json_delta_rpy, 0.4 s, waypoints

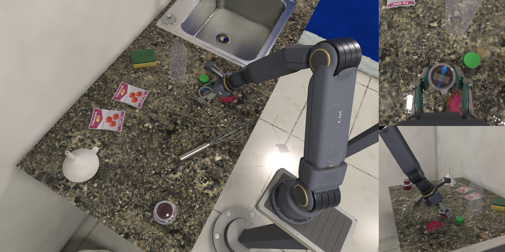R 550 -178 25, 54 13 -83, 24 -97 0, 54. Camera 318 311 821, 22 -38 -90, -79 -61 7

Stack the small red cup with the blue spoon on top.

{"arm": {"position": {"x": -1.2, "y": 6.3, "z": 35.2}, "rotation": {"roll": 0.1, "pitch": 0.0, "yaw": 1.5}, "grip": 0.55}}
